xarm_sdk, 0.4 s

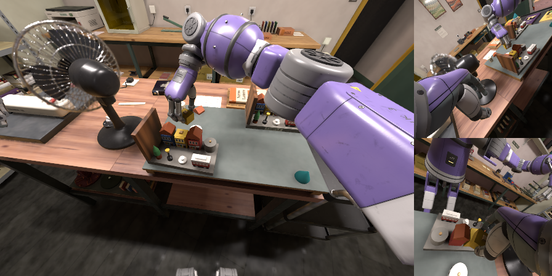R 493 70 178, 0 0 -100, -80 59 0, 30, tips 15 23 124, 23 67 125, 6 68 125, -11 43 56. L 331 431 283, 0 0 -100, -87 49 0, 29, tips 15 -24 124, 24 -68 125, 6 -70 125, -10 -40 66. Base. Head 0 49. Camera 141 0 466, 66 0 -75, 0 -100 0
right.set_servo_cartesian([493.0, 69.6, 177.7, -180.0, 0.1, -126.4])
right.set_gripper_position(263)
right.move_thumb(15.2, 22.7, 124.1)
right.move_index(23.2, 67.1, 125.4)
right.move_middle(6.3, 67.6, 125.0)
right.move_ring(-10.8, 42.9, 55.8)
left.set_servo_cartesian([330.5, 430.6, 282.8, -180.0, 0.2, -119.1])
left.set_gripper_position(261)
left.move_thumb(15.1, -24.5, 124.4)
left.move_index(23.6, -68.3, 125.3)
left.move_middle(6.0, -69.5, 125.5)
left.move_ring(-9.8, -40.0, 65.9)
base.move(0.0, 0.0, 0.0)
head.move(-0.1, 48.6)

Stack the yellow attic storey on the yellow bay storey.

right.set_servo_cartesian([472.3, 81.3, 172.0, -180.1, -0.2, -108.4])
right.set_gripper_position(133)
right.move_thumb(19.2, 58.6, 110.6)
right.move_index(21.2, 47.7, 119.0)
right.move_middle(5.4, 50.9, 117.8)
right.move_ring(-10.8, 42.9, 55.7)
left.set_servo_cartesian([330.6, 430.5, 282.5, -179.9, 0.1, -119.1])
left.set_gripper_position(260)
left.move_thumb(14.9, -24.2, 124.4)
left.move_index(24.0, -68.6, 125.3)
left.move_middle(5.9, -70.3, 125.5)
left.move_ring(-9.8, -40.0, 66.0)
